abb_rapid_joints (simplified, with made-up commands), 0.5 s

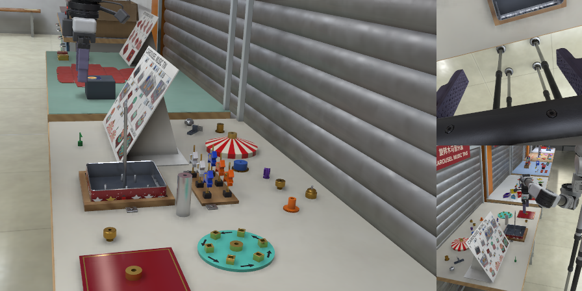R joints -70 108 73 136 63 90 113, 540 -12 276, -5 1 -100, -1 -100 -1, 110. Torso joints 673. Base. Camera 483 -1223 509, 29 90 -31, 96 -29 7
MoveAbsJ [-70.3,107.9,73.0,135.8,63.0,90.1,112.6], v10, fine, tool0;
g_MoveTo 110.0;
Set_torso [673.4];
Set_base [0.0,0.0,0.0];

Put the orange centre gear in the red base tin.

MoveAbsJ [-66.2,108.2,70.4,139.4,63.3,88.7,104.0], v80, fine, tool0;
Set_base [-0.1,0.2,0.0];
